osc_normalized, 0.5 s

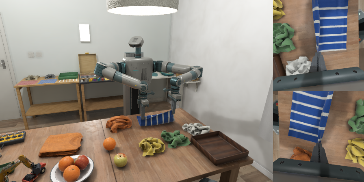R 597 -132 89, -1 0 -100, 100 0 -1, 2. L 616 128 111, -1 0 -100, -100 0 1, 2. Base. Camera 1730 -536 712, -91 28 -32, 30 96 0

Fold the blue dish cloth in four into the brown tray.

[0.204, -0.003, -0.202, 0.000, 0.000, 0.000, 0.99, 0.228, -0.002, -0.225, 0.000, 0.000, 0.000, 1.00, 0.000, 0.000, 0.000]
